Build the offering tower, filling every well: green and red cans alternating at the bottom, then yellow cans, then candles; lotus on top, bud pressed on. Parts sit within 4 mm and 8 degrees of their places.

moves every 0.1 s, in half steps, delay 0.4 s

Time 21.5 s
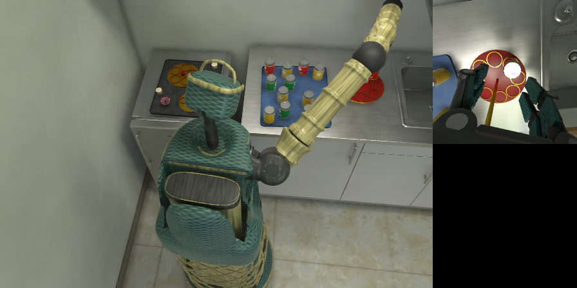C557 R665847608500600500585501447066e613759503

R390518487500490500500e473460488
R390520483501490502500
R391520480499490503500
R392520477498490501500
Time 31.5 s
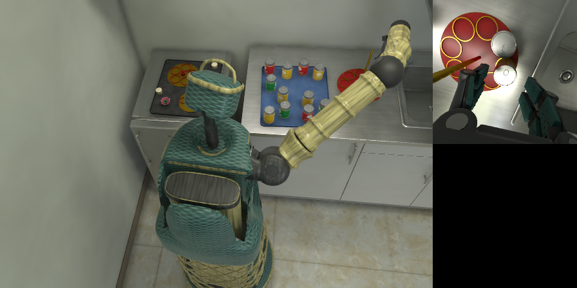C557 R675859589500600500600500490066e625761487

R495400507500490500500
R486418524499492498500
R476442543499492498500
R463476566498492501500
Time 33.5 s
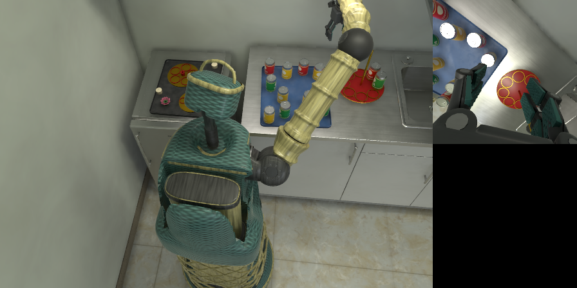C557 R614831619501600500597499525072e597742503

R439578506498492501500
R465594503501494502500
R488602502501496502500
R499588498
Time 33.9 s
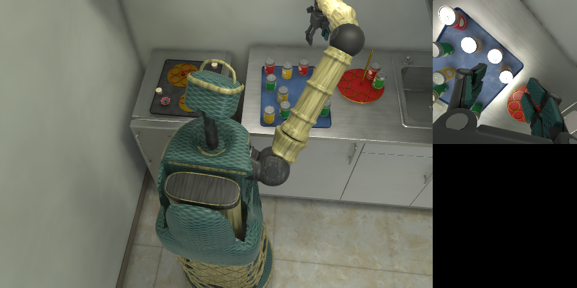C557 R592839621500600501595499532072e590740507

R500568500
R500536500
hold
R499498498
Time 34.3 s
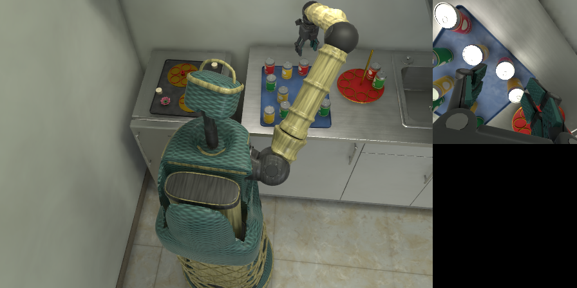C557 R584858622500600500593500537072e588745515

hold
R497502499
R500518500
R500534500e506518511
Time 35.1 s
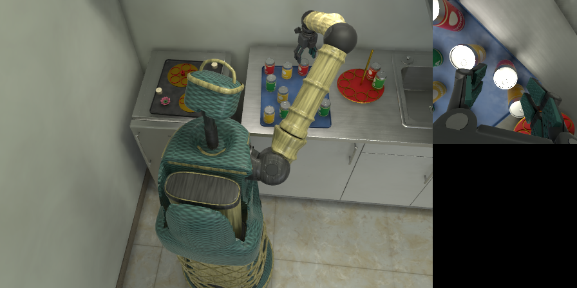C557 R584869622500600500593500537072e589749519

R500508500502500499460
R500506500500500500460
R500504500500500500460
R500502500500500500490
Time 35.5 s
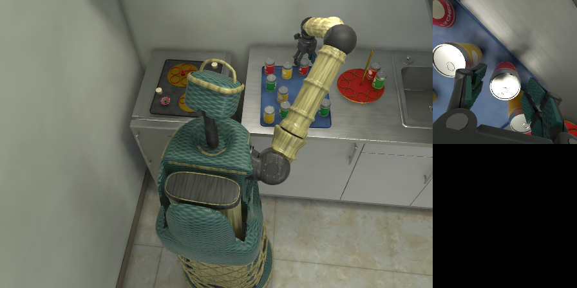C557 R584879622499600500593501537072e590754522

R500502500500500500490
R500502500499500498490
hold
hold
R500502500500500500500
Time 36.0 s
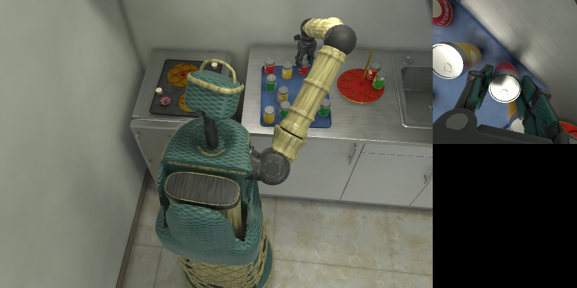C557 R584880622500600500593500537051e590754522

hold
hold
R498480501
R500454500
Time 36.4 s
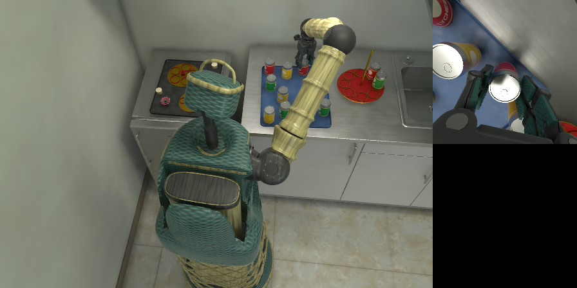C557 R584880622500600500593500537051e590754522

R499420498
R498400496
R502398495
R509412488e507468459
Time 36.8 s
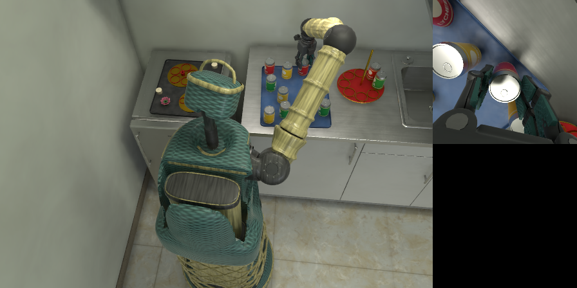C557 R584879622500600500593500537051e590753522

R525434470500502500500
R541452450500506500500
R556472432500516500500
R563490424498524501500
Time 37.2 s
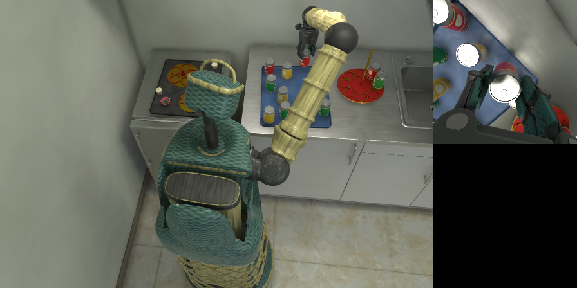C557 R584860621500600500593500537051e588745515

R566506420498530501500
R568514419498534501500e526482440
R568516419499534498500e525486443
R568516419499534498500e522486445
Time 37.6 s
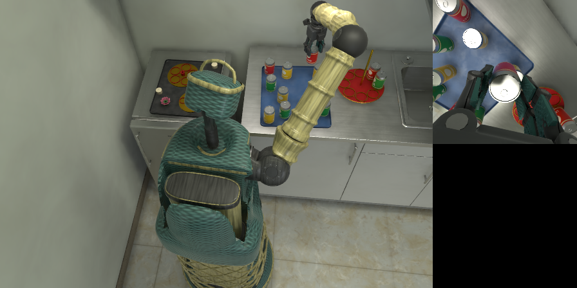C557 R591849613500600501594500533051e593738502

R567516418499534498500
R568516419498534501500
R569518423498532501500
R575518429499532498500
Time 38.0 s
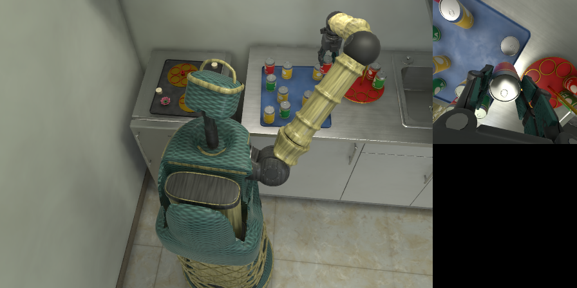C557 R607852594500600501600500508051e599735489

R582518441499534498500
R588520456499534498500e524514482
R596520479499534498500
R602522499500532500500
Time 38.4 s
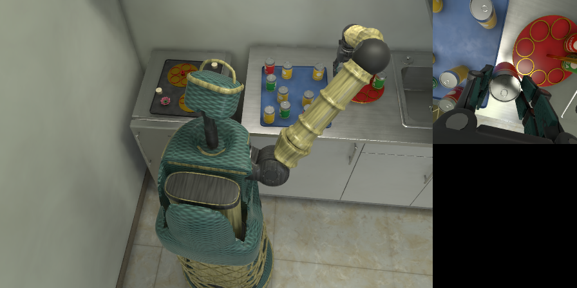C557 R622856577499600501598501483051e603732477

R600520520500532500500
R594520533499530498500
R577522535499522498500
R559528532501512497500
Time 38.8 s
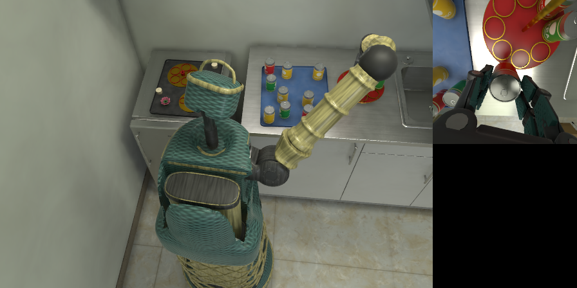C557 R642860567500600501591500458051e608735473

R534536520501506497500e521538525
R512540509e516528516
R501526502e507514508
Re501502502
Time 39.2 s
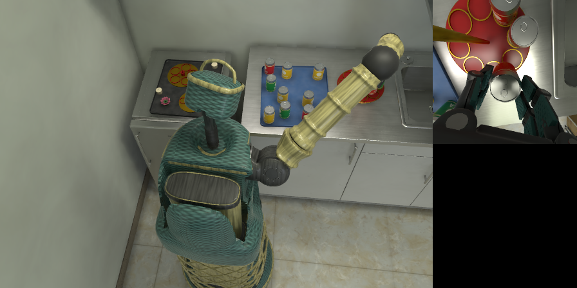C557 R662865573499600499580500440051e614744482

R496496500
hold
hold
hold
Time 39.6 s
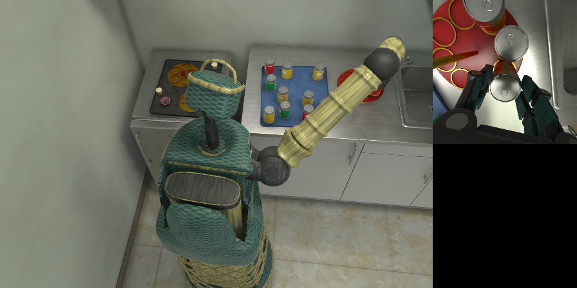C557 R667873575500600500578500438051e617751486

R498504501
R498510501
R498512501
R498510501
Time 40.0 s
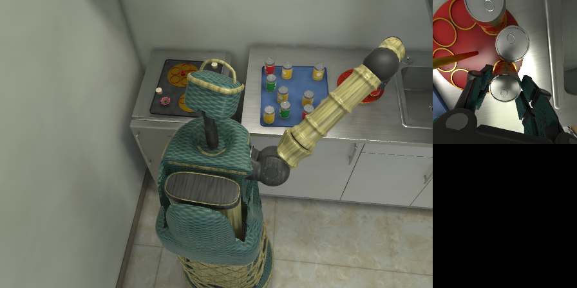C557 R667873575500600500578500438051e617751487

hold
R497500499502500499515
hold
hold
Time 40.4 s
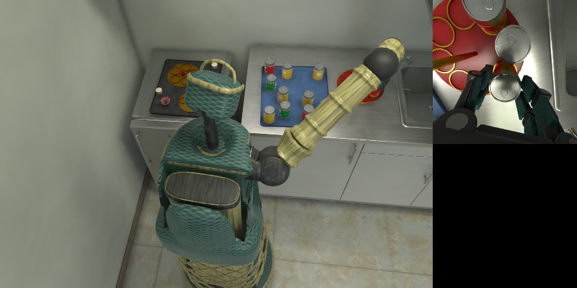C557 R667875576500600500578500438051e618752488

hold
R497494499
R497472499
R495448496
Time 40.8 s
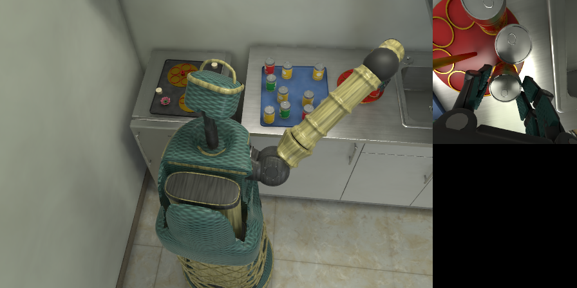C557 R667876576500600500578500438064e618752488

R489434483
R477434467
R463448445
R450468429e479448434
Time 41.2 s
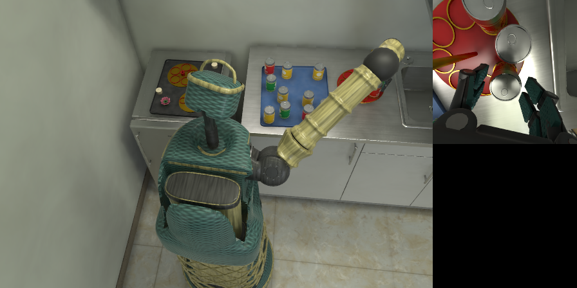C557 R667874576500600500578500438066e617751487

R439488422498502501500
R431500424
R417506445498502501500
R403506469498502501500
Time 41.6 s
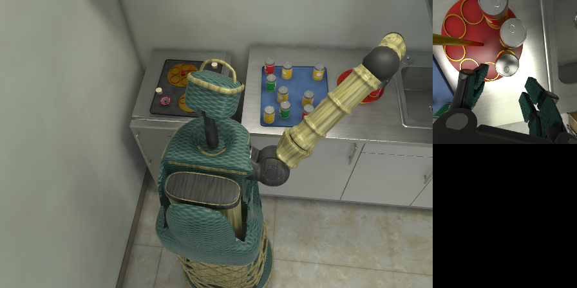C557 R662861569501600501578500438066e613741478

R396508493498502501500e457470505
R394506515498502501506
R398506531499502503500
R400506542499502503500
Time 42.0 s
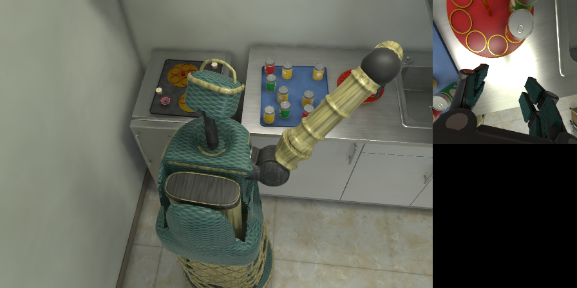C557 R650860555501600501578500437066e606730467

R402506545500502500500
R403506547500502500500e455490547
R402506545501502502500
R403506544501502502500
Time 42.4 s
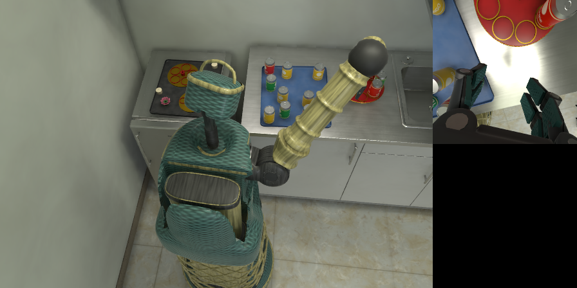C557 R626862556500600500577500436072e595724471

R402506545501502502500
R401504548501502502500
R401504548501502502500e450500546
R404506546501502502500e451502543
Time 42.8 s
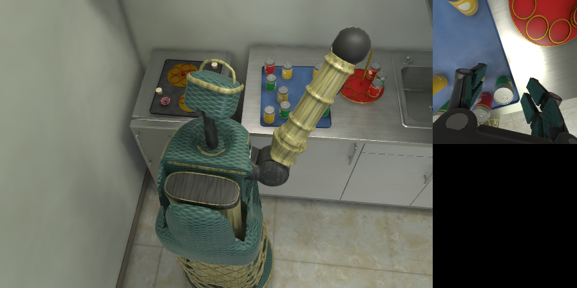C557 R604863565501600500576500435072e584721482

R403506547501502502500e446504543
R403504547500502500500e444504544
R400504546500502500500
R402506545501502502500
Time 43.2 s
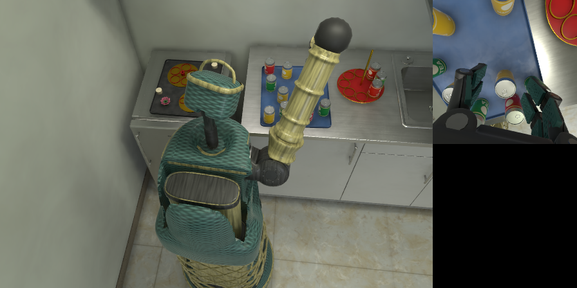C557 R583865575500600500575500433072e572720493

R404506546
R408504544
R420504537
R439502529
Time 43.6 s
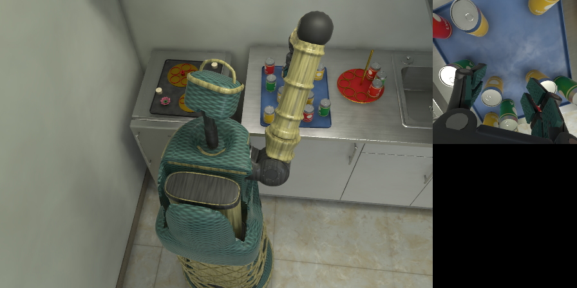C557 R562866585501600500573499432072e559721503

R468502516
hold
hold
hold
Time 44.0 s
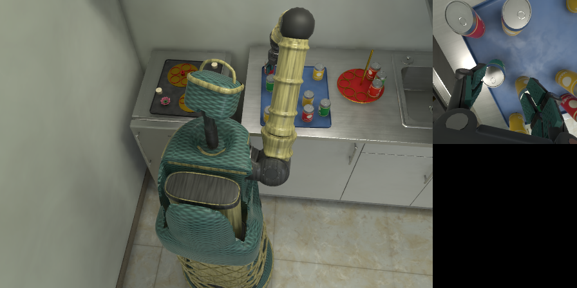C557 R543868594500600500573499432072e546723511

hold
hold
R499518498
R499536498500502500500e502516520
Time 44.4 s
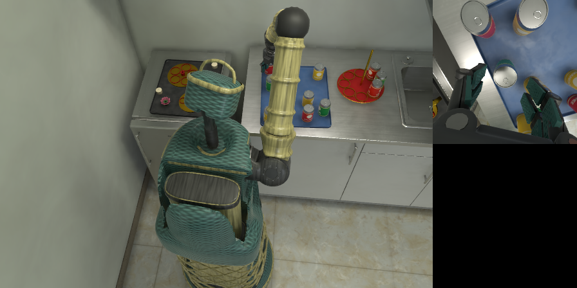C557 R539868596500600500573500432072e543724513

R499548498e503522526
R500546500e501522527
R500534500e498516522
R500520500502500499460e500508512
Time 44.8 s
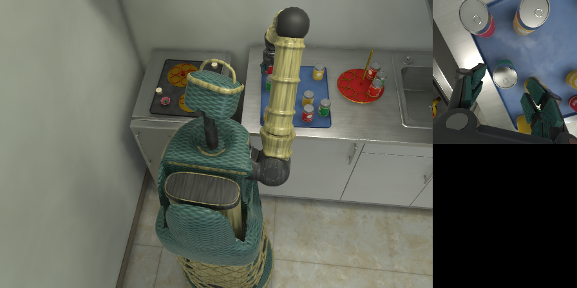C557 R538870596500600500573500432072e544724513

R499510498502500499460
R499506498500500500460
R500504500500500500460
R500502500500500500490
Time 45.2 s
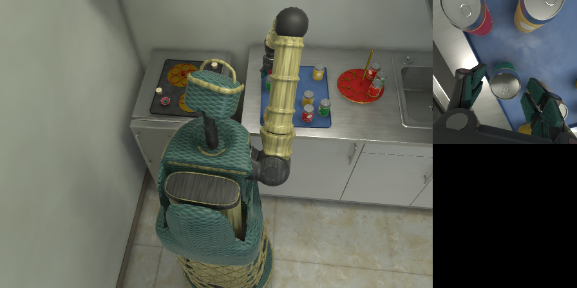C557 R539879596500600500572500431072e544729519

R500502500500500500490
R500502500500500500490
hold
hold
R500480500
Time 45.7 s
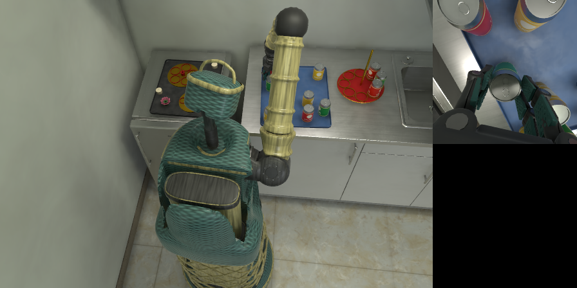C557 R538880596500600500572500431051e544729519

R504458500
R518442495
R538440490500502500500
R565452485500510500500
R586468482500516500500
R600484479498522501500
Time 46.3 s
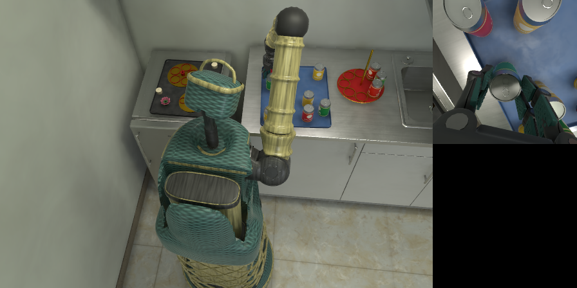C557 R539876596500600500572500431051e544727517

R602494478500526500500e546500479
R604500477499528498500e541502484
R604500477499528498500
R602498478499528498500
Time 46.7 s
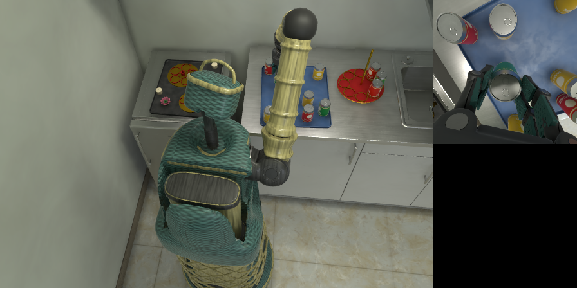C557 R549866594500600501569501428051e550722508

R601498476499528498500
R601498476499528498500
R604498477500528500500
R605500479502528499500e544510489
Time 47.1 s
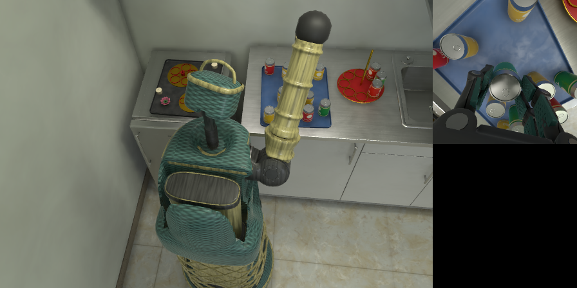C557 R575865588499600500552500414051e561723504

R602500478501526497500e543512490
R602498478499526498500
R599498477499528498500
R602498478500528500500
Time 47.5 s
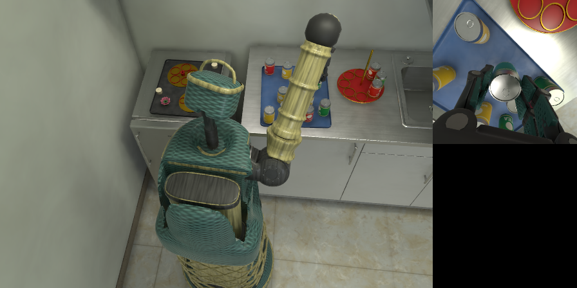C557 R597865584499600500533500405051e569724501

R602498478500526500500
R602498478499526498500
R598502478501524497500e539522497
R583508481501516497500e543524495
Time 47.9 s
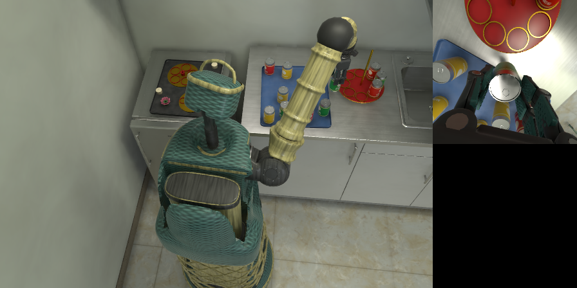C557 R619865579500600500513500401051e578727499

R565516485499508498500
R536530491500504500500
R512536498
R502524499501500497500
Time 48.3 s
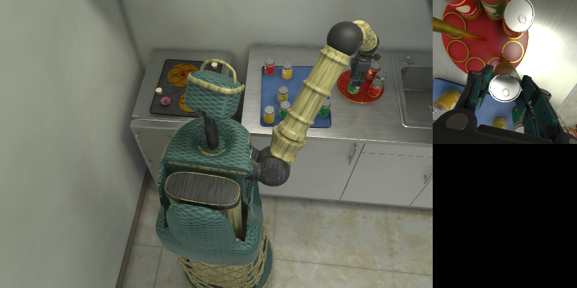C557 R639865575499600500495500400051e587732498

hold
hold
hold
hold
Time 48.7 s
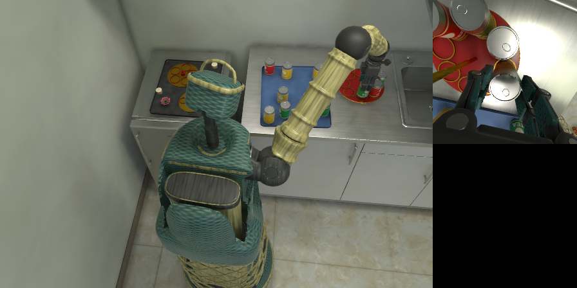C557 R651872572499600500489500401051e594737500

R497506499
R497512499
R497514499
R497510499
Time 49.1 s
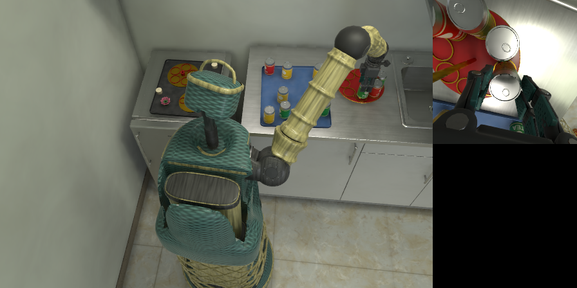C557 R651873572500600500489500401051e593737500

R497504499
R497500499500500500515
hold
hold
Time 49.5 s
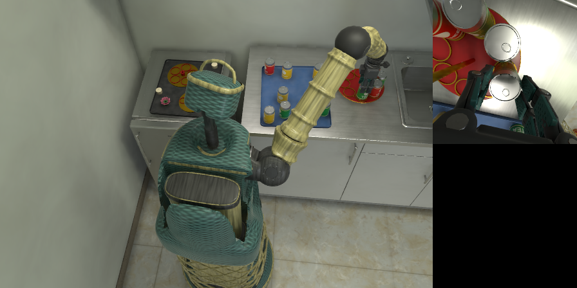C557 R651875572500600500489500401051e594738501

hold
R500494500
R500472500
R497446499
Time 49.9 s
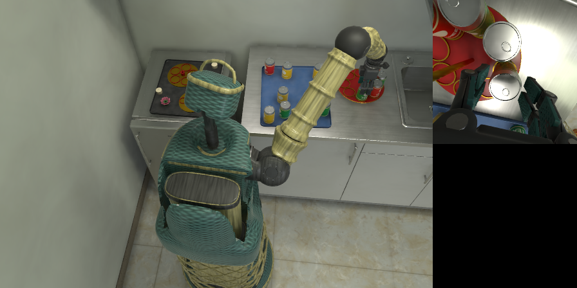C557 R651876572500600500489500401066e594739501

R485430494
R474426489
R450444480500506500500e459456468
R427466472500510500506
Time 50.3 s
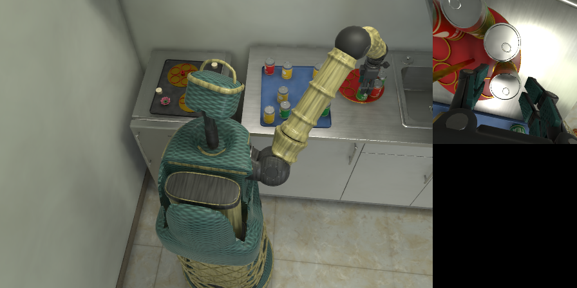C557 R651874572500600500489500401066e593737501

R410492465498514501500
R402508463498518501500
R398520460498518501500
R400524459501518502500
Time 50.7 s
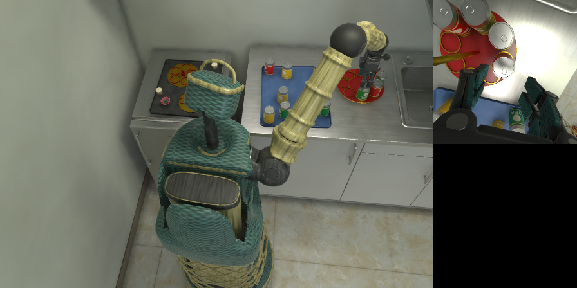C557 R645860569500600501487501401066e586729494

R400528459501518502500
R404526462498518501500e444478499
R416522468498512501500
R438516475
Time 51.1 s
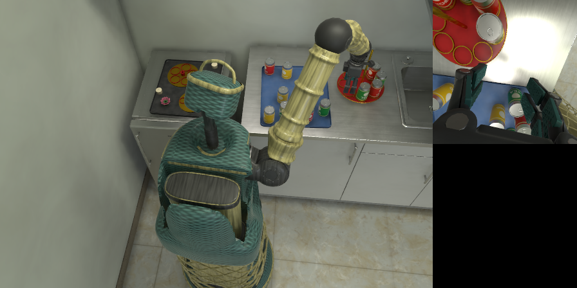C557 R625861561501600500476500403072e572720492

R466510484
hold
hold
hold
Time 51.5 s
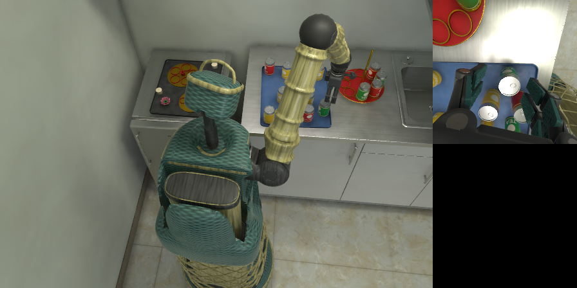C557 R605867553501600500464500407072e560716492

R498516501
R498536501
R499548503
R499548503
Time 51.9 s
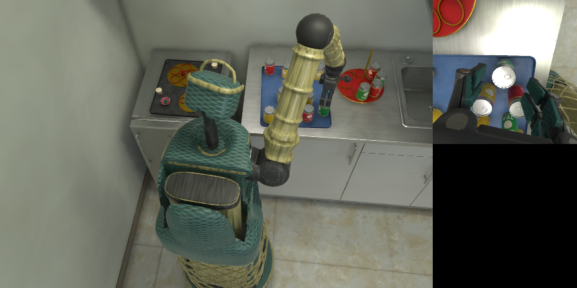C557 R601868551500600500464500407072e558715491

R498534501
R499520498500502500460
R500510500502500499460
R498506501500500500460
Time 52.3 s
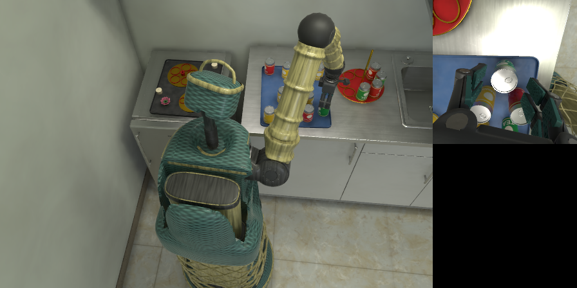C557 R600874552500600500464500407072e560718496

R497502499500500500460
R497502499500500500490
R500502500500500500490
R500502500500500500490
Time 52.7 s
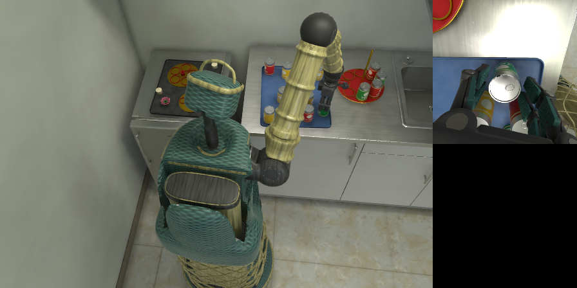C557 R601880552500600500464500407051e563721499

hold
hold
R498480501
R500458504
R507442517
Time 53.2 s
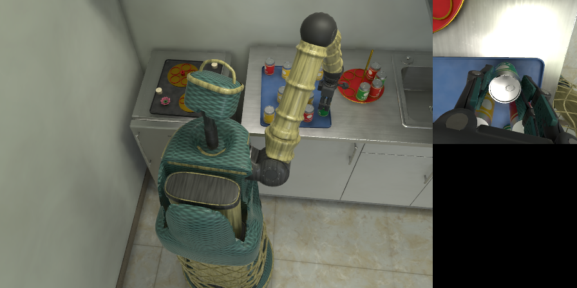C557 R600880552500600500463500407050e563721499

R517440532
R532452558500498500500e504502503
R542470580500496500500e520518523
R547486590500494500500
